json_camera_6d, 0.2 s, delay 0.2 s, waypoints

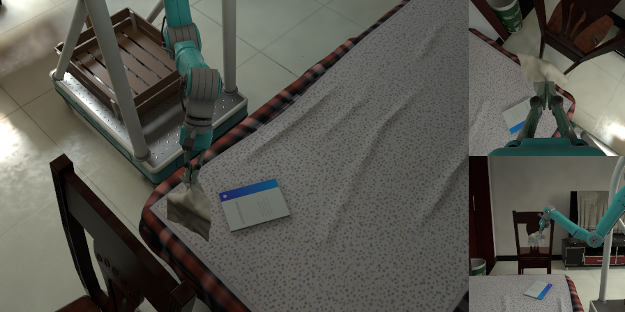R -106 51 1081, -15 91 38, -99 -17 2, 2. Camera 1761, 0 -57 -82
{"arm": {"position": [-0.106, 0.051, 1.081], "rotation": [-0.083, 0.368, -0.926, -0.986, -0.167, 0.022], "gripper": 0.002}}

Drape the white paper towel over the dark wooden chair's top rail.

{"arm": {"position": [-0.104, 0.029, 1.032], "rotation": [-0.148, 0.320, -0.936, -0.968, -0.242, 0.070], "gripper": 0.000}}
